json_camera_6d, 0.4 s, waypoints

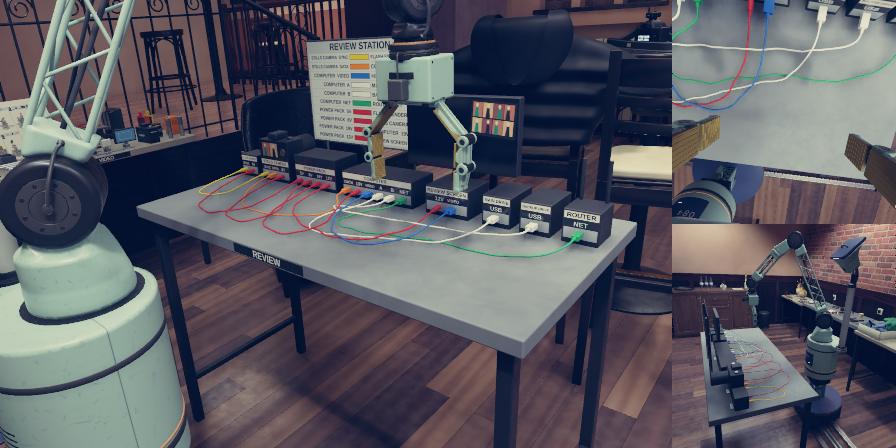R 158 -77 1024, 8 93 36, 73 19 -65, 176. Base. Camera 466, -8 -93 -36
{"arm": {"position": [0.158, -0.077, 1.024], "rotation": [0.674, -0.314, 0.668, 0.734, 0.188, -0.652], "gripper": 0.176}, "base": [0.000, 0.000, 0.000]}

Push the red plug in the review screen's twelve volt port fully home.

{"done": true}
